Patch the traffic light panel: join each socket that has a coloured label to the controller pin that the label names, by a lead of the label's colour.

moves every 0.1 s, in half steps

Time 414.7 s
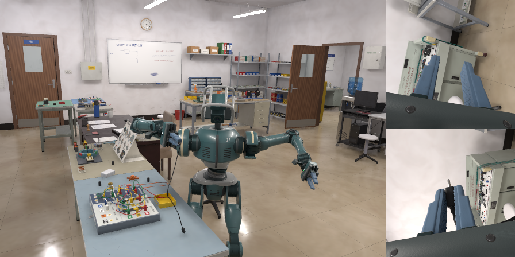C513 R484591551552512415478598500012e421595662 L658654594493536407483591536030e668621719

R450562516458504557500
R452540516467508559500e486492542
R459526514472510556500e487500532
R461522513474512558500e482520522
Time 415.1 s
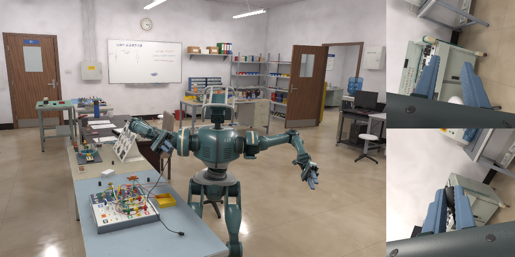C513 R475599554543510410439577480012e417597670 L658654594493536407483591536030e668621719

R459524511474514563500e479530519
R459522511476514567500e482528516
R462520511479516570500
R461526513483518571500
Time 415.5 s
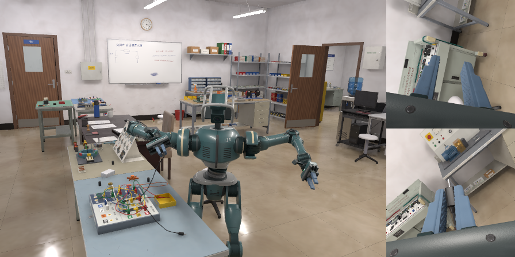C513 R466604557527511404408534479012e413603673 L658654594493536407483591536030e668621719

R461526513484520573500
R461528513487518573500
R462530511493516572500
R461532513498512572500
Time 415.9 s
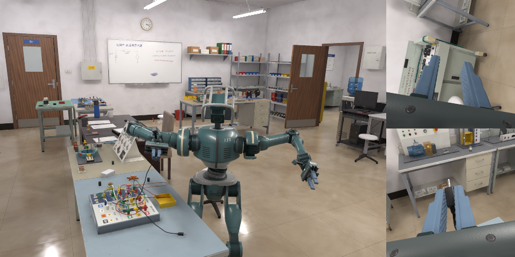C513 R458610560508513401403480490012e412604676 L658654594493536407483591536030e668621719

R461534513503508573500
R461536513505502571500
R462534511508496568500
R465534511509490563500
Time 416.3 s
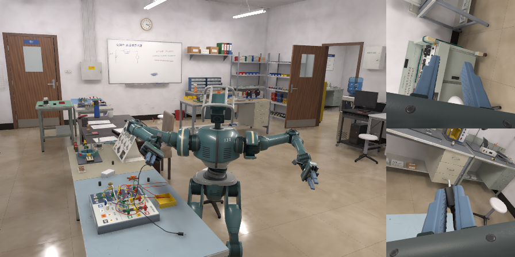C513 R450617562500518402425435488012e411603680 L658654594493536407483591536030e668621719

R468532511511486562500
R471530511511484559500
R472530510511484559500
R472530510511484559500
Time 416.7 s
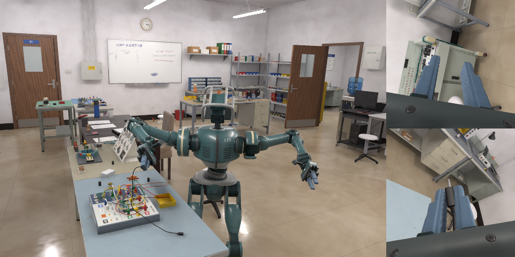C513 R443624565501526403462411476012e411600685 L658654594493536407483591536030e668621719

R471530508512486558500
R469534510515486557500
R468538511518486560500
R464542513521488563500
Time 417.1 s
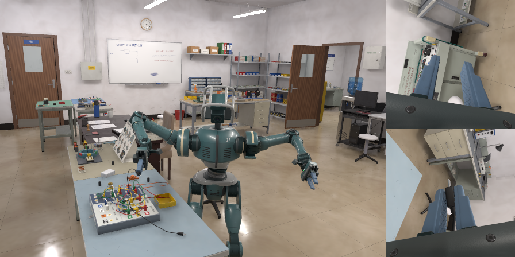C513 R436631567498536407507407464012e415591687 L658654594493536407483591536030e668621719

R458546513525492564500
R452552516532496562500e553434473
R447560519539500561500e557442460
R440570521546506553500e562448443
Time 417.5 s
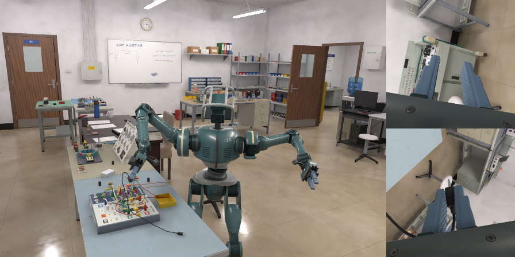C513 R426643570479553418546431444012e426578681 L658654594493536407483591536030e668621719

R434576521551512548500e568458427
R432582524555516540500e562480416
R429586527559520533500e535510418
R430596528559520525500e497546424
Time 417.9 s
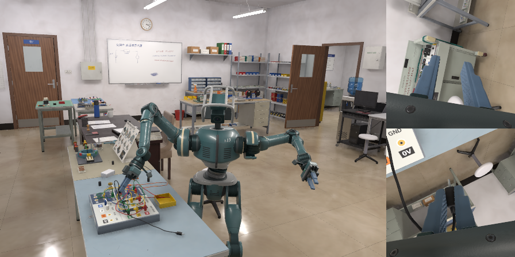C513 R411661575453572449551475418012e437574665 L658654594493536407483591536030e668621719

R437608526556520519500e469578428
R451614520540516513500e454594444
R469610512521508506500e451596465
R485590508506502503500e460578485
